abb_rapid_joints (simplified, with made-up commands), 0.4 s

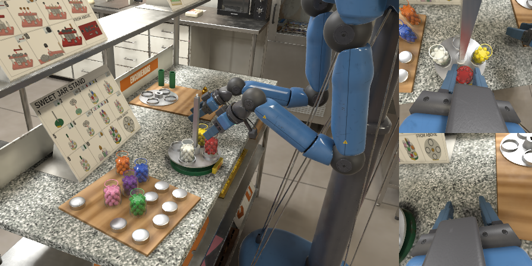R joints 0 -16 114 0 -48 0, 506 -216 915, 77 0 -64, 0 -100 0, 62. L joints -22 -19 135 5 -76 -7, 408 62 991, 56 -32 -76, -50 -87 -1, 38. Torso joints 745. Base. Camera 359 1175 1623, 7 -87 -50, -99 -11 4
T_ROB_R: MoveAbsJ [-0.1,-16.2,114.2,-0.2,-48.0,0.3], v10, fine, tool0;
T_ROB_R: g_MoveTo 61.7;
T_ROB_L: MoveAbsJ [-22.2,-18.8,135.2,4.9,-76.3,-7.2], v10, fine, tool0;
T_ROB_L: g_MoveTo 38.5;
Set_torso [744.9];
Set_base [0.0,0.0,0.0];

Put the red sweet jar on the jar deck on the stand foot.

T_ROB_L: MoveAbsJ [-22.1,-19.5,134.0,5.0,-74.4,-7.4], v30, fine, tool0;
T_ROB_L: g_MoveTo 0.2;
Set_base [-0.1,0.0,0.0];
